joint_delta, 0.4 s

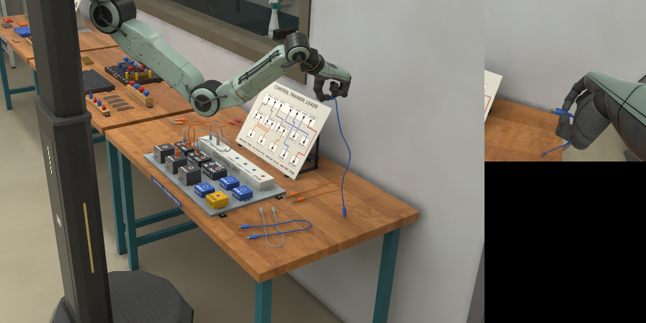R joints 53 48 83 36 -96 -22, 617 -461 415, 20 15 -97, 96 -21 17, 0, tips 23 42 129, 26 66 131, 8 54 76, -13 52 68. Torso joints 695. Base. Camera -572 -1848 1078, 47 76 -44, 85 -52 1

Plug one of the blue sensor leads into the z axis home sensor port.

R522413608490431497501t501510495i500489493m500500500r500500500 B500500500
